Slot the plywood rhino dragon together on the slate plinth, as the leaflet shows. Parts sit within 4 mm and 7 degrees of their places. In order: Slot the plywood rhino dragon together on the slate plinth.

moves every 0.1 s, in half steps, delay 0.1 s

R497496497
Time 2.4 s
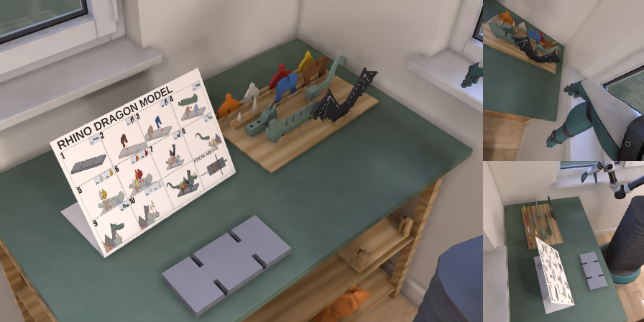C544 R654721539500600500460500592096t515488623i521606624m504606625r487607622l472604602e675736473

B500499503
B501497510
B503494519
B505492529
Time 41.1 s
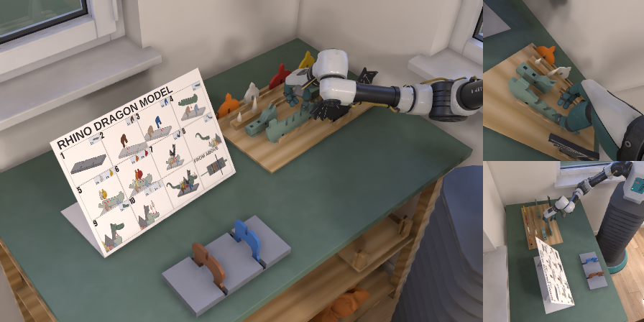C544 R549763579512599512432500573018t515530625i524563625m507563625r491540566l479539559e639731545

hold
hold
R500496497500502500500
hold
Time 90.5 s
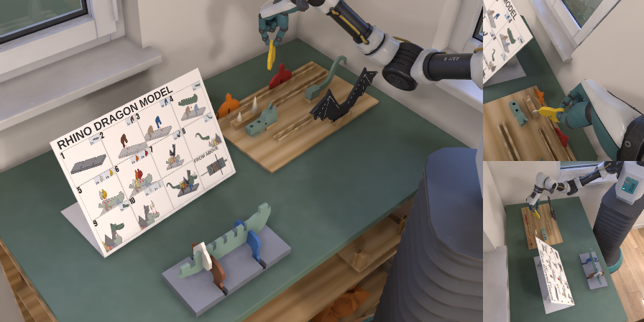C544 R528720592501600500404501528000t515537624i516557626m506544571r490540563l479539557e612717562

R502496496501500502500
hold
R503496497 B499501507
B497501519
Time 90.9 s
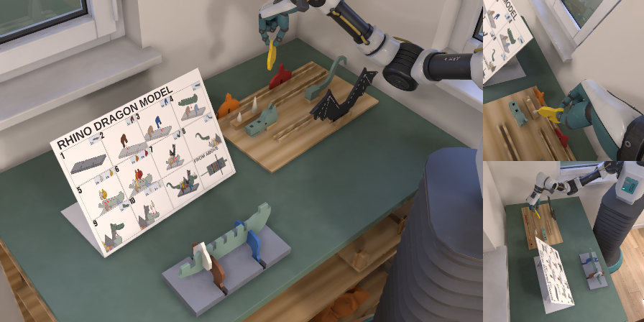C544 R528720592501600500404501528000t515537624i516557626m506544571r490541562l479539557e612717561

B494502533
B491503545
B489504555
B488505563
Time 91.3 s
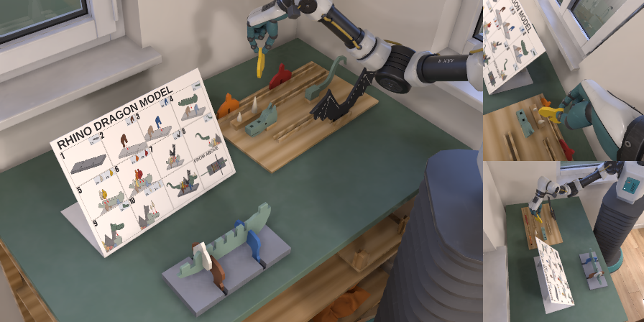C544 R517720577501600500401501517000t515537624i516557626m506544571r490541562l479539557e602717555

B487505569
B486505575
B486505575
B487505574
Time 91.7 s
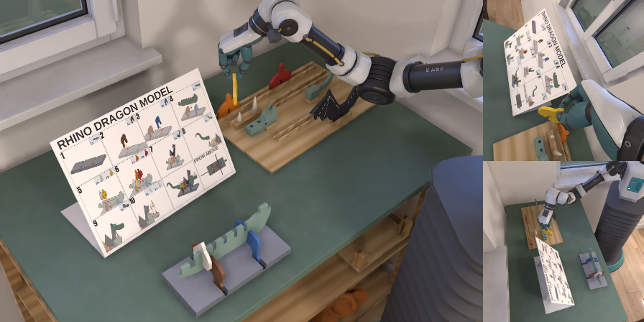C544 R502720549501600500400501498000t515537624i516557626m506544571r490541562l479539557e591717544

B487504569
B488504564
B490504555
B492503545
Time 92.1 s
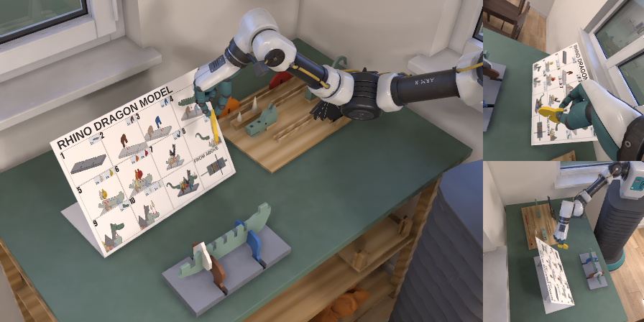C544 R491720514501600501403501477000t515537624i516557626m506544571r490541562l479539557e579717528

B494502533
B496502520
hold
hold
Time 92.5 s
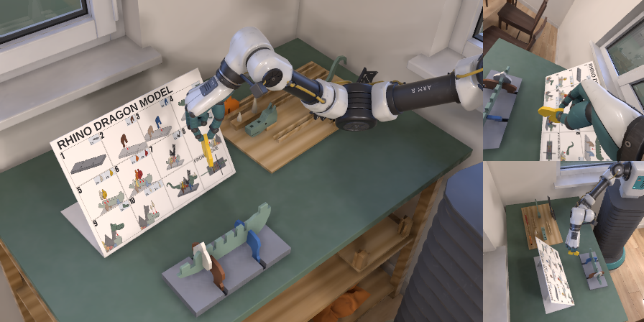C544 R488720496500600501406501467000t515537624i516557626m506544571r490541562l479539557e574717520

hold
hold
hold
R505498491500498500500
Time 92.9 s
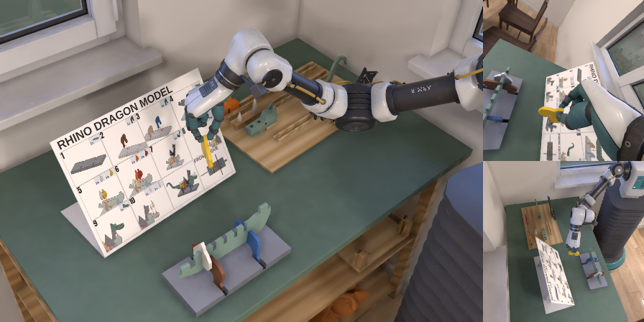C544 R488720496500600500406501467000t515537624i516557626m506544571r490541562l479539557e574717520

R506502479500496500500
R508508457500492503500
R510512437500486503500
R513516419500482503500
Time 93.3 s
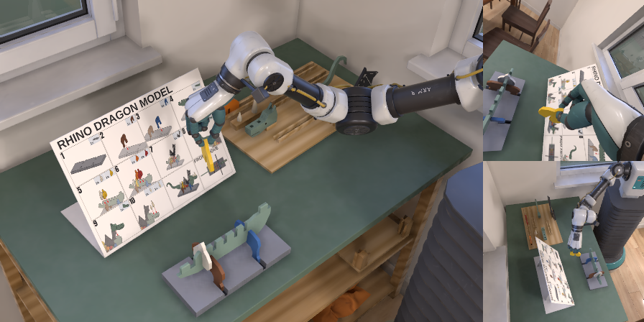C544 R489721492500600500407500464000t515537624i516557626m506544571r490541562l479539557e575718517

R515518405500478503500
R517522398498478504500
R516522396497478503500
R516524406497478503500
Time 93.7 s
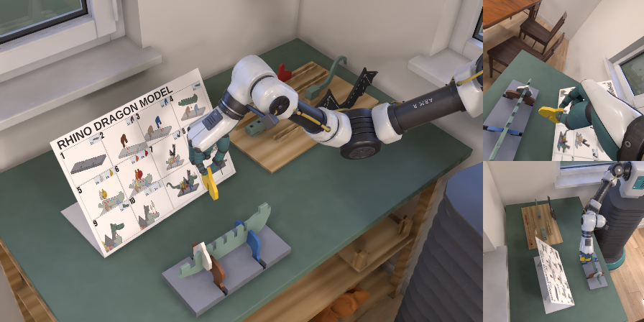C544 R491727471497600499414497450000t515537624i516557626m506544571r490541562l479539557e576726498

R515524418500480503500
R512526436500486503500
R509524451498490501500
R506520472498494501500
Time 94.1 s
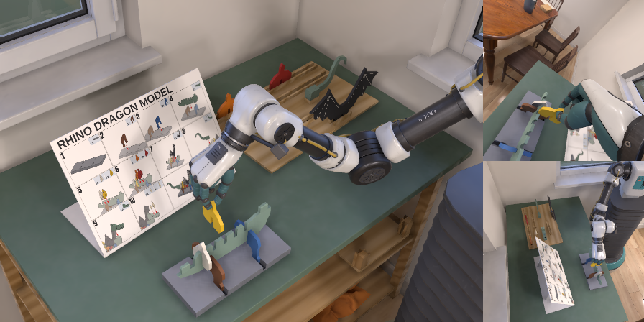C544 R494733455496600498421496439000t515537624i516557626m506544571r490541562l479539557e578729487

R504514486
hold
hold
R503496500
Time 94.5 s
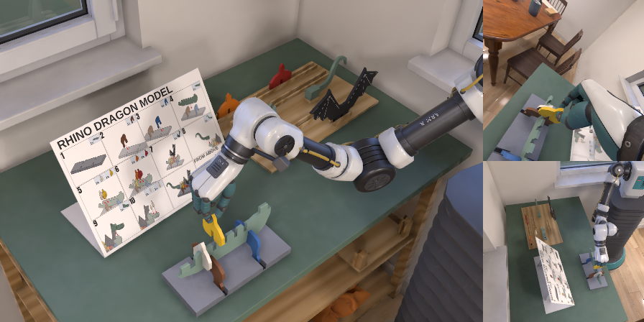C544 R494736452496600497422495438000t515537624i516557626m506544571r490541562l479539557e579730486

hold
hold
hold
hold
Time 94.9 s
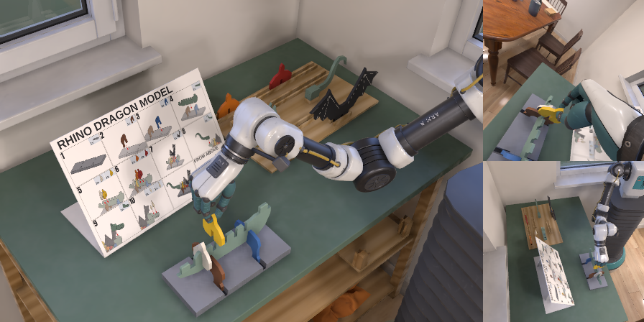C544 R494736452496600497422495438000t515537624i516557626m506544571r490541562l479539557e579730486

R503498500
hold
hold
hold
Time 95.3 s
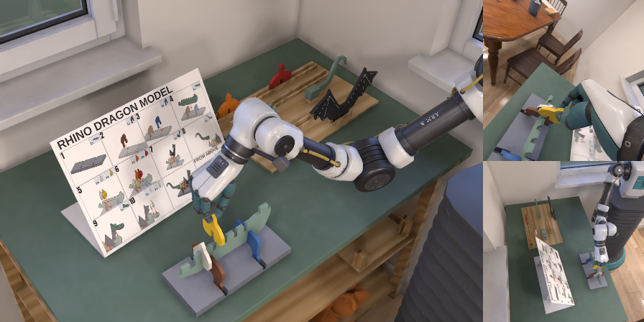C544 R494736452496600497422495438000t515537624i516557626m506544571r490541562l479539557e579730486

R502500499498498501500
R503506497497496503500
R504514499
R504518499498498501500
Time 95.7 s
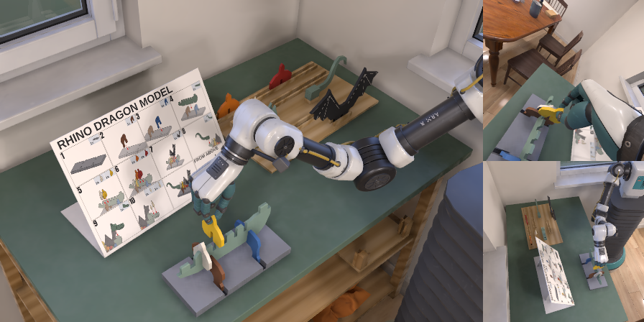C544 R494737452495600496423494437000t515537624i516557626m506544571r490541562l479539557e580730487

R503518500
R502516499
R503518497
R503520497
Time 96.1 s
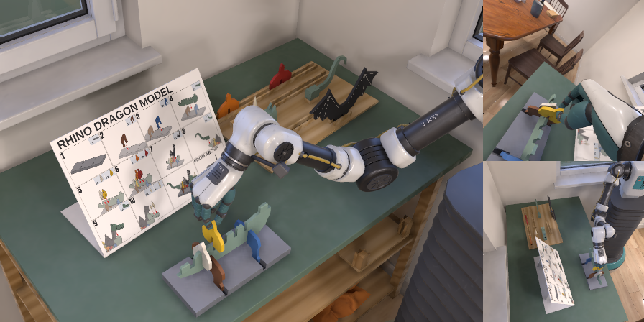C544 R494742452495600496423493436000t515537624i516557626m506544571r490541562l479539557e582732489

R504524499
R503528500
R503530500
R503528500
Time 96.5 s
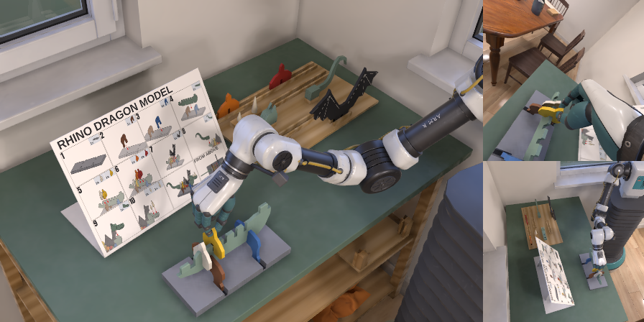C544 R494748452495600496423493436000t515537624i516557626m506544571r490541562l479539557e584734489

R502520499
R503512497
hold
hold
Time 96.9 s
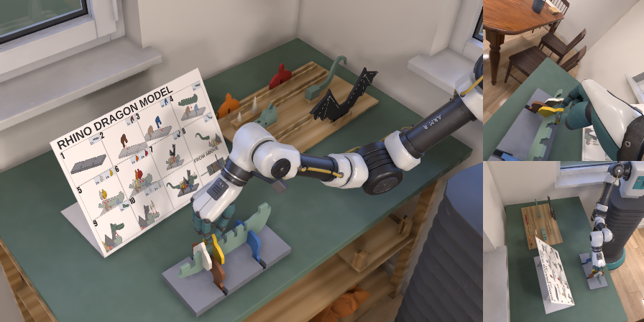C544 R494752452495600496423493436000t516537624i516557626m506544571r490541562l479539557e585735489

hold
Rt500501500i500499500
Rt500501500i500499500
Rt500498500i500502500
Rt500497500i500503500
hold
Rt500499500m500500501r500500501l500500501
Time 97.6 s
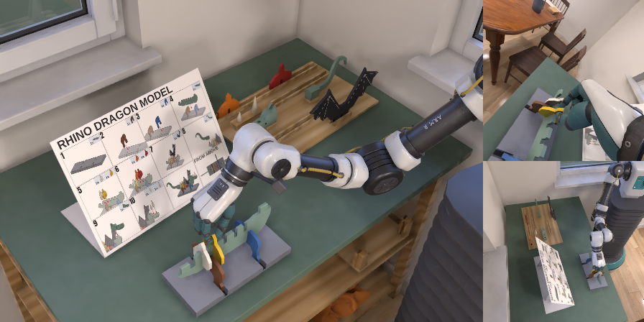C544 R494752452495600496423493436002t515534624i516559626m506544570r490541562l479539557e585735489

R503496500m500500502r500500502l500500502
Rm500500502
Rt500499500m500500502r500500502
Rm500500502l500500501
hold
Rr500499501
R503492497
R503486497
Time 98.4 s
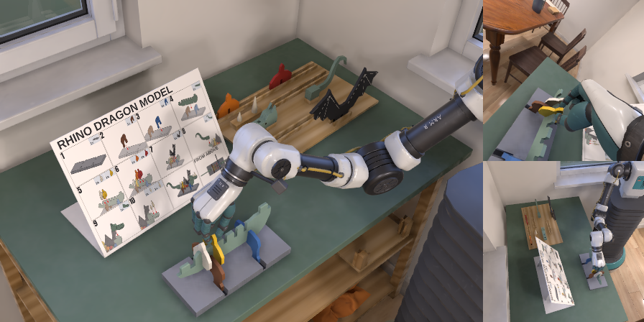C544 R494752452495600496423493436004t515533624i516560626m506544574r491540566l479539559e585735489

R503476497
R501470504501502502500
R500474534503510497500
R499486568505520493500
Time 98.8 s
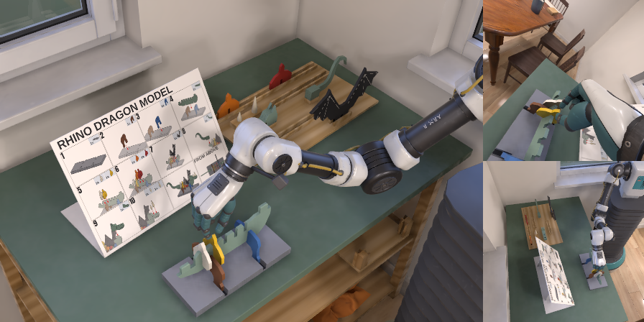C544 R494748453494600496422493437004t515533624i516560626m506544574r491540566l479539559e584735489

R502500594506526492500
R506510604508530494500
R509512609511530494500
R511512608512530495500
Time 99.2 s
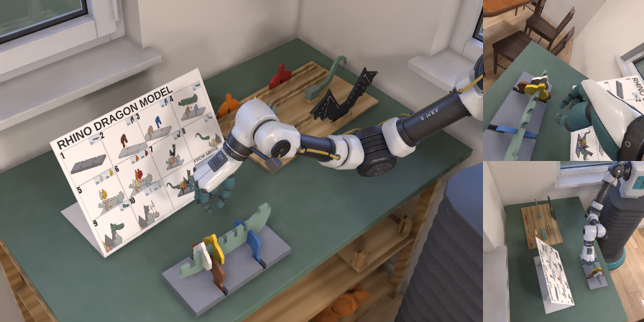C544 R494749473500600502412500453004t515533624i516560626m506544574r491540566l479539559e585734502

R514510608515530496500
R515506607515530496500
R518502607516528497500
R521500607517526499500t500498500i500503499
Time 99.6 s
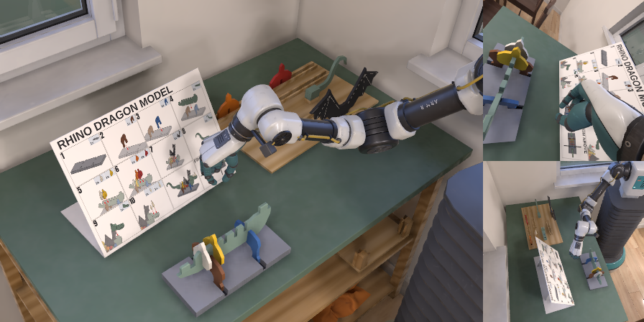C544 R497752499504599512403507476004t515533624i516560626m506544574r491540566l479539559e589731522

R524496607518526500500
R525490606520526502500i499502500
R526486603523524502500
R527480602525522502500
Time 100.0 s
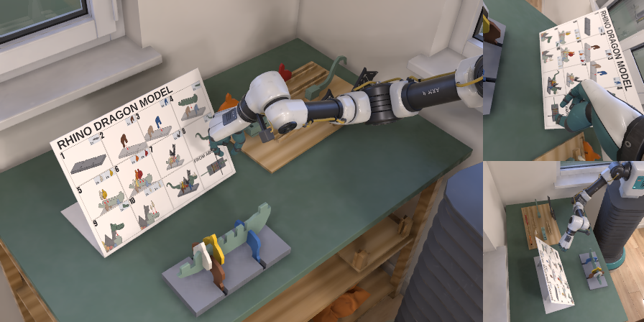C544 R501751520506597523401508493007t515531624i515563625m506544574r491540566l479539559e594726535

R527476602528522503500
R527472599529520504500
R526470598534516506500
R522468599535514505500
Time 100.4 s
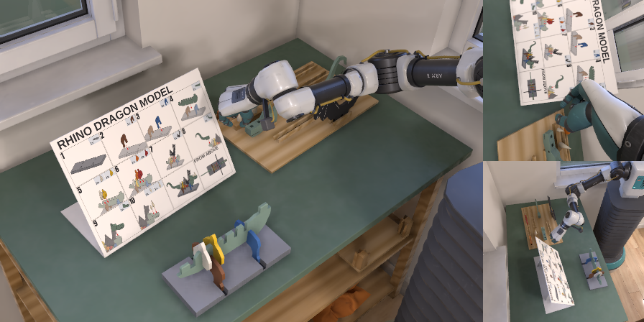C544 R506747542508591541401505509007t515531624i515563626m507544574r491540566l479539559e599713551

R512476599531514503500
R500488601525516502500
R489500603509520505500e491432515
R485508598492526509500e492460506
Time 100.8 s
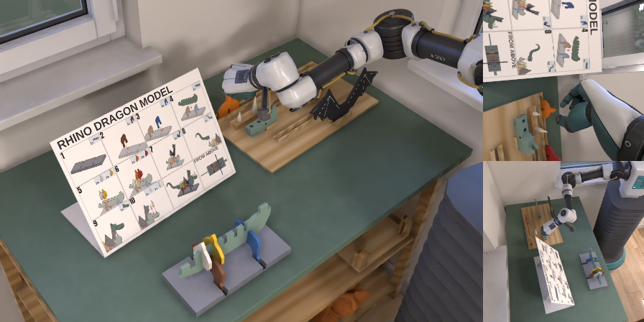C544 R507744566512582556403499523007t515531624i515563626m507544574r491540566l479539559e600690563

R484506588482528512500e491480502
R492512572477528513500e499506498
R493510560476528515500e500512497
R495510553477526516500e501522494
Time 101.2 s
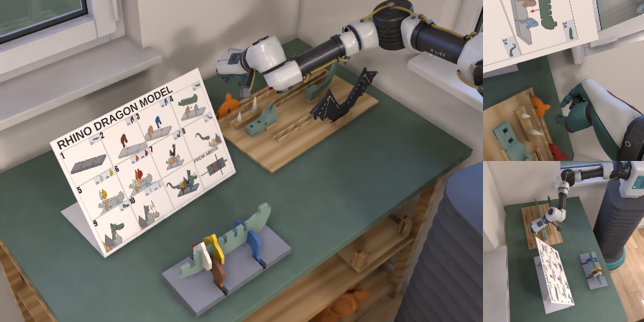C544 R504746581515589543409496540007t515531624i515563626m507544574r491540566l479539559e599687563

R495510548476526518500
R496510542476524518500
R496514537476524518500
R499518530477524516500
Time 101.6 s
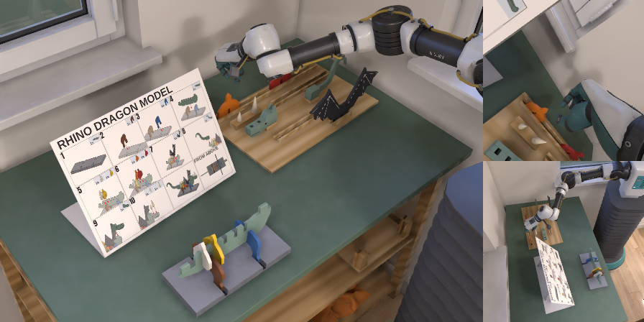C544 R502750590510597524418494557007t515531624i515563626m507544574r491540566l479539559e599691562

R499520524477522516500
R498522517479520515500
R498522507482516510500
R497522497487510506500
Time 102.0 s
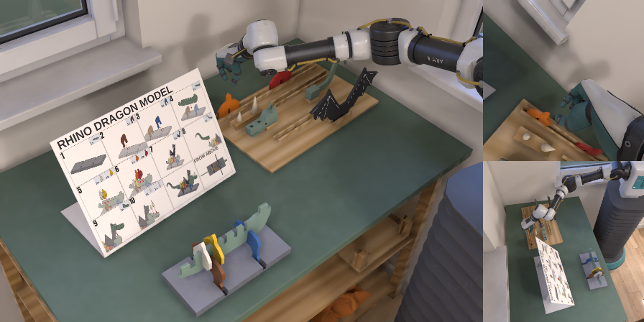C544 R500755595502600506429497570007t515531624i515563626m507544574r491540566l479539559e598697559

R498520491493506504500
R500516490495502504500
R502506490
R503498495500500500500
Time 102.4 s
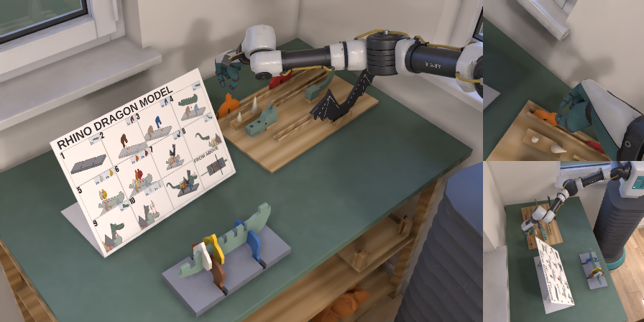C544 R499760593499600500431499573007t515531624i515563626m507544574r491540566l479539559e596703556

hold
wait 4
R505496496
hold
R505494496
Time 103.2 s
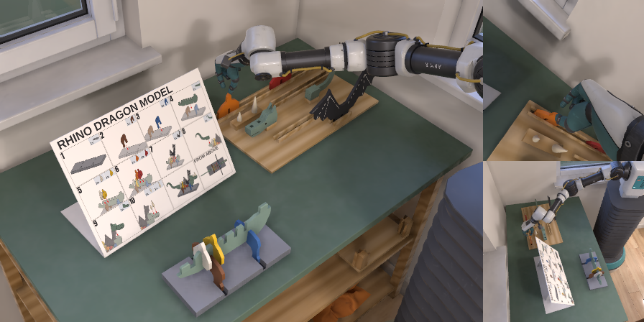C544 R499760593500600500431500573007t515531624i515563626m507544574r491540566l479539559e596703555

hold
hold
hold
R506502498
R507510499499502498500
